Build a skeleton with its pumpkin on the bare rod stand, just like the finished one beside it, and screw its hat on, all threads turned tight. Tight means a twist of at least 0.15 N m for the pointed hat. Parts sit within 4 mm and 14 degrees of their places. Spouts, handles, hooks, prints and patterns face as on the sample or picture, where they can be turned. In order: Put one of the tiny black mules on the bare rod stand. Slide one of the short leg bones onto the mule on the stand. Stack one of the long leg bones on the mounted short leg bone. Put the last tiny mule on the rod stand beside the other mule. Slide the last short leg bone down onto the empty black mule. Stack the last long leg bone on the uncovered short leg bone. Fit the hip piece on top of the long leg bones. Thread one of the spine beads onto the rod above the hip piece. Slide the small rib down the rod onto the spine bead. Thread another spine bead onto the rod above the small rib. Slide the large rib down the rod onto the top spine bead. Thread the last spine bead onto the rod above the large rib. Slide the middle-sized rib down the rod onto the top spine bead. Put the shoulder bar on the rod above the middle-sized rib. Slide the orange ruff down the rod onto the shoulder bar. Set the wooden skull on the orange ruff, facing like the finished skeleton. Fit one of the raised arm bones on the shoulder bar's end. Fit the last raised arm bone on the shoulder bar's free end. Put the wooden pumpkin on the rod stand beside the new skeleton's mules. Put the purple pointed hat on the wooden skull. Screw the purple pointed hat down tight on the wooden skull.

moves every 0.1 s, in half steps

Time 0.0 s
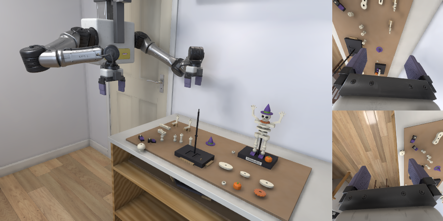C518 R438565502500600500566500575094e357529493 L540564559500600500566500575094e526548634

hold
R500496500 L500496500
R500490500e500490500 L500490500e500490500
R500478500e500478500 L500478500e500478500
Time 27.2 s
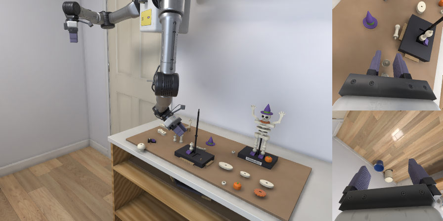C518 R362513591500600500533500406094e393477665 L529623522571561465456500410032e501546472

hold
hold
L500516500
L500530500
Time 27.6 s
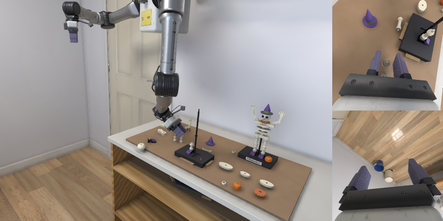C518 R362513590500600500533500406094e393477665 L529624522571562465456500410032e501546473

L500536502
L500536500
L500528498
L500520500
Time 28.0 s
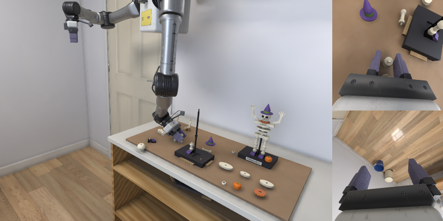C518 R362513591500600500533500406094e393477665 L529632522571561465456500410032e501547478

hold
hold
L500500500
L500502500500500500468
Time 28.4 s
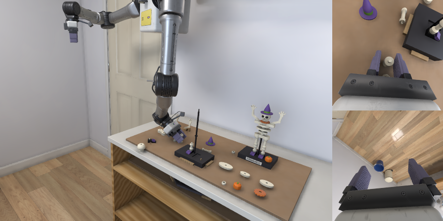C518 R362513591500600500533500406094e393477665 L529633522571562465456500410032e501547479

hold
hold
hold
hold
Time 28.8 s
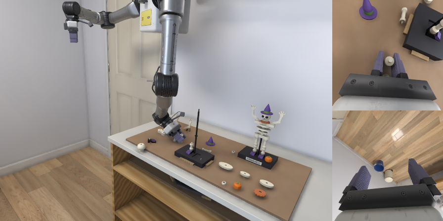C518 R362513591500600500533500406094e393477665 L529633522571562465456500410021e501547480

hold
hold
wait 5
L500484500
L502468498
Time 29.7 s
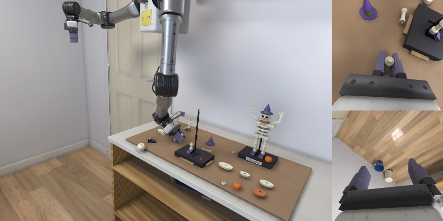C518 R362513591500600500533500406094e393477665 L529632522571562465456500410017e501547479

L502460486500504500500
L507458471500508500500
L512460448500510500500e499484442
L516462428500514498500
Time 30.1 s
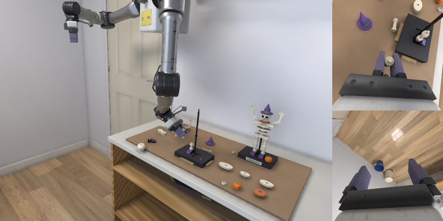C518 R362513591500600500533500406094e393477665 L530624518569562463453500412017e502544468

L515462416498518498500
L515460416498520500500
L515458418500518500500
L514460424500516500500
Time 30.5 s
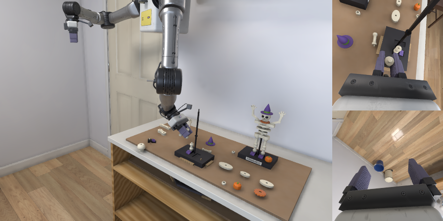C518 R362513591500600500533500406094e393477665 L534614498563562453440500420017e504538453

L515474438500512500500
L517492454500508498500e501484472
L515510470500506498500
L512518483
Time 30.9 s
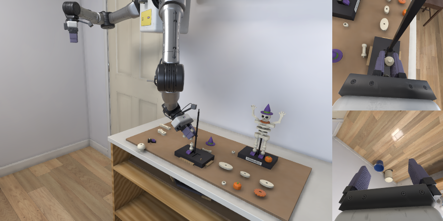C518 R362513591500600500533500406094e393477665 L537611488560562449435500424017e505534446

L509512493
L504504498
hold
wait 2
L500502500
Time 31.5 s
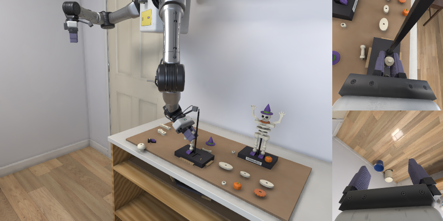C518 R362513591500600500533500406094e393477665 L538613486560561448434500424017e505534446

L500504500
L500508500
L500510500
L500512500
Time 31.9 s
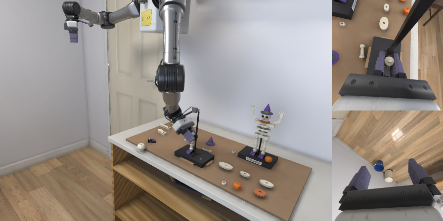C518 R362513591500600500533500406094e393477665 L538615486560561448434500424017e505534447

L498510500
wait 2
L500500500
hold
L500500500500500500511
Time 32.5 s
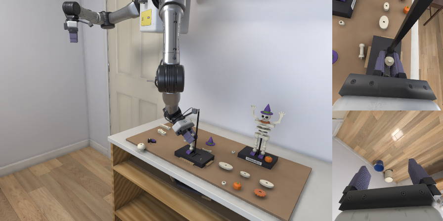C518 R362513591500600500533500406094e393477665 L538616486560561448434500424017e505535447

hold
hold
hold
hold
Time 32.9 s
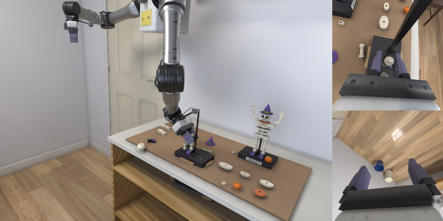C518 R362513591500600500533500406094e393477665 L538616486560561448434500424028e505535447

hold
L496496504
L487486512
L470480523502504502500
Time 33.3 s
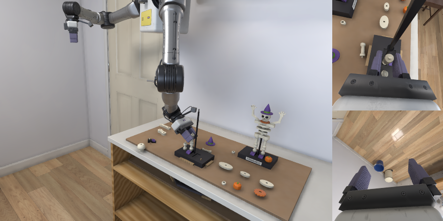C518 R362513591500600500533500406094e393477665 L537614487560562448434500424028e505535447

L453478533506512501500
L440484539510522503500
L434494538514528502500
L434502536516532502528
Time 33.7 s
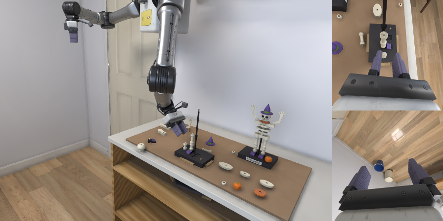C518 R362513591500600500533500406094e393477665 L523611496549568445422505437028e497537451

L437506533514534502500e447510532
L441508531513534505500
L443510529513534505500
L447510528512534503500
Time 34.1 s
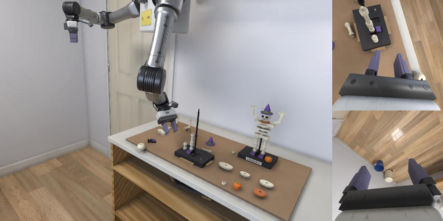C518 R362513591500600500533500406094e393477665 L510613502532575442409508460040e487539458

L449508528510534503500
L449508526508536503500
L449508526508536503500
L447506528506536503500
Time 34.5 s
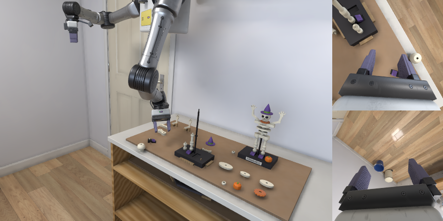C518 R362513591500600500533500406094e393477665 L499615508514579440401508487056e478540464

L447506528505536506500
L447506528505536506500
L447506528502536504500e456496537
L443506531502536504500e454494539
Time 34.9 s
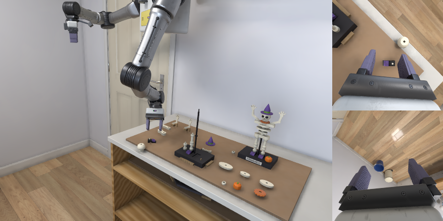C518 R362513591500600500533500406094e393477665 L487616514495581441401505514056e470539472

L439504533501536506500e470498536
L437504533499534506500e483500530
L436504537498532504500e489502529
L436504537498528504500e493502527
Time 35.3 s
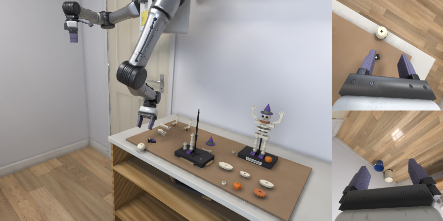C518 R362513591500600500533500406094e393477665 L475617521479580444407501536056e464539479

L451502528498520504500e494502521
L470502518498512504500e499502512
L485500508498506502500e503502506
hold
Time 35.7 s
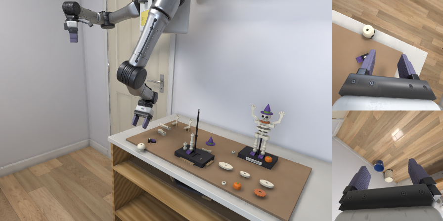C518 R362513591500600500533500406094e393477665 L467617525472579445411500546056e464539482

hold
hold
B500500506
B500500518
B500500532
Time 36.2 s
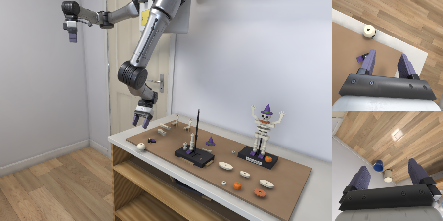C518 R361513588500600500535500406094e391477663 L468617525473579444410500544056e466539482

B500500546
B500500557
B500500565
B500500570
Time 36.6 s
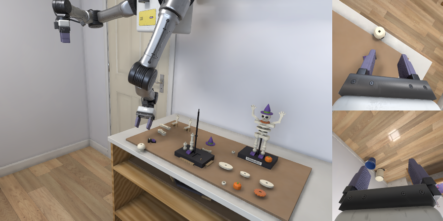C518 R358513566500600500550500413094e375477645 L473617521482579441404500529056e478539478

B500500573
B500500572
B500500567
B500500559
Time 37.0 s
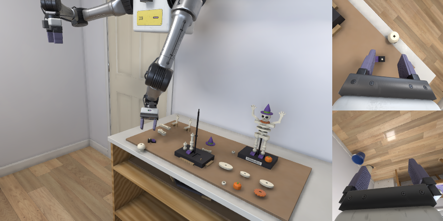C518 R359513536500600500567500426094e358477617 L481617518495579438400500507056e495539477

B500500549
B500500536
B500500522
hold
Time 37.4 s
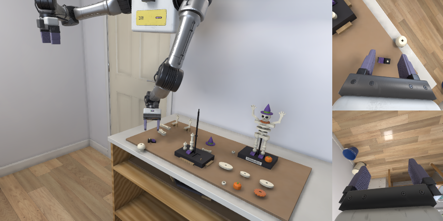C518 R362513522500600500575500434094e352477601 L485617516502579438400500496056e504539478

hold
L500502500 B500500500
L500516500
L500530500e514510517
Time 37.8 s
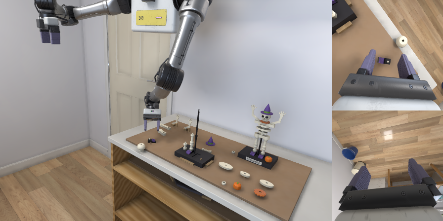C518 R362513521500600500576500435094e352477601 L485618516503579438400500496056e505540478

L500534502e525514521
L500530500e518510518
L500518500
L498506500
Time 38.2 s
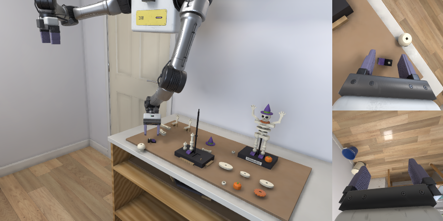C518 R362513521500600500576500435094e352477601 L485625516503578438400500495056e508542482

L500502500502500500500
L500500500
L500500500
L500512500
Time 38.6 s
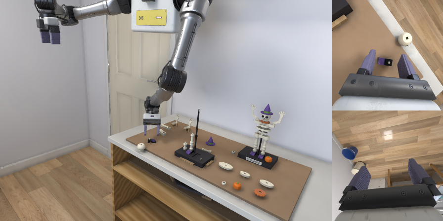C518 R362513521500600500576500435094e352477601 L485625516503579439400500495056e508542482

L500522502e514508517
L500528502e521512522
L502530502e515510522
L500524500
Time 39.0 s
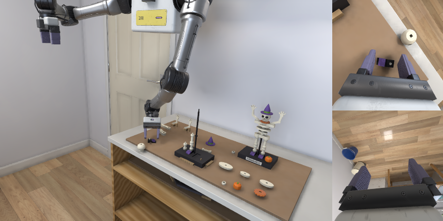C518 R362513521500600500576500435094e352477601 L486631517503579439400500495056e511544486

L498516502
L500508500
hold
hold
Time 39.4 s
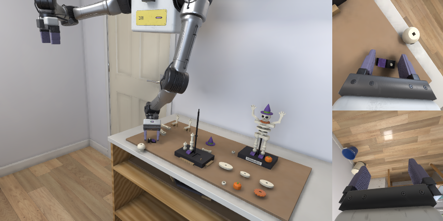C518 R362513521500600500576500435094e352477601 L486633517503579439400500495056e511544488

L500500500500500500460
L500500500500500500460
L500500500500500500460
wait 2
L500498500500500500460
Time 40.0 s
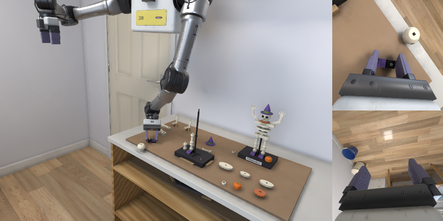C518 R362513521500600500576500435094e352477601 L486633517503579439400500495040e511544488

L500500500500500500460
hold
hold
hold
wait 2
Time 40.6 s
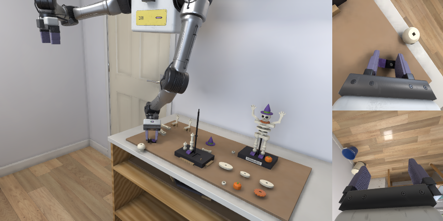C518 R362513521500600500576500435094e352477601 L486633517503579439400500495040e511544488

L500482498500502500500
L497466492500504500500
L494462466500512500500
L494466444500522500500e512480432
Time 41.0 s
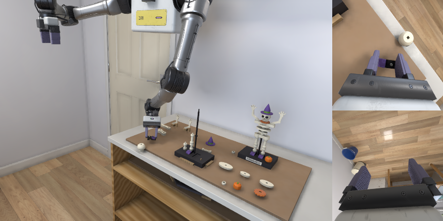C518 R362513521500600500576500435094e352477601 L485627514500579439400500500040e511543482

L494472426500530500500e526476425
L493480422500536500500e538476427
L493486422500538500500e540472429
L498488426500538500500e543472437
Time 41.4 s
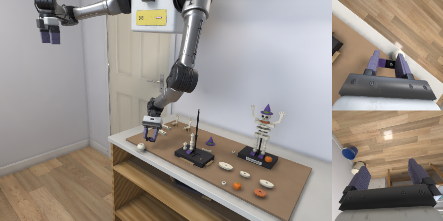C518 R362513521500600500576500435094e352477601 L484623500487579440402500522040e519537466

L500490432500538500500e552472444
L503492437500538500500e546470446
L507494441500538500500e547468450
L510494443500538502500e558468457
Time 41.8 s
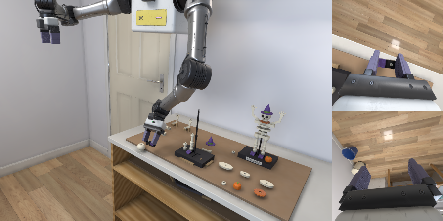C518 R362513521500600500576500435094e352477601 L484621485471579447413501549040e529530454

L516494446500538502500e558468461
L520494449500538500500e554466464
L523494451500538500500e552464466
L527496455500538500500e545462467
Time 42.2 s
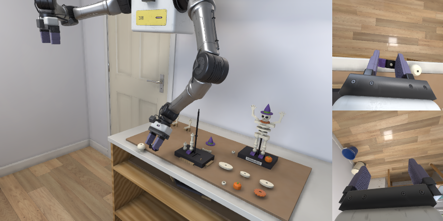C518 R362513521500600500576500435094e352477601 L488619472455579459433500574040e541523446

L534498460500538500500e549464474
L536498464500538500500e550466478
L541498469500538500500e548466482
L541498471500536500500e551468488
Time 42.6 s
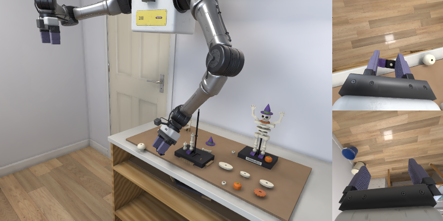C518 R362513521500600500576500435094e352477601 L496619464445579473457501590040e552515441

L548498476500536500500e547470491
L552500480500538500500
L551500484500538500500
L553500490500538500500
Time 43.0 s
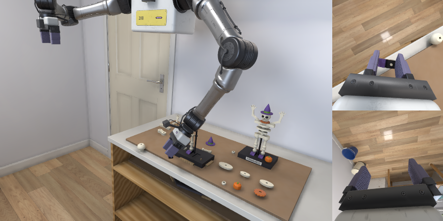C518 R362513521500600500576500435094e352477601 L505619460440579487480501598040e561509439

L556502500500538500500e541482505
L561504503500538500500e537484508
L561502509500538500500
L560502511500538500500e511486495
